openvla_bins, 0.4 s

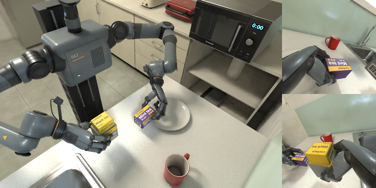R -143 142 657, 56 5 83, 69 52 -50, 56, tips 17 8 124, 27 81 125, 6 81 124, -16 81 121. L 36 84 782, -56 83 0, -73 -50 46, 45, tips 17 -16 124, 26 -77 125, 6 -77 125, -14 -43 56. Camera 682, 1 -69 -72

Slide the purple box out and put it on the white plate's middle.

128 128 128 128 128 128 111 128 128 128 128 128 128 128 128 128 128 128 128 188 108 150 128 119 117 80 128 128 128 128 128 128 128 128 128 128 128 128
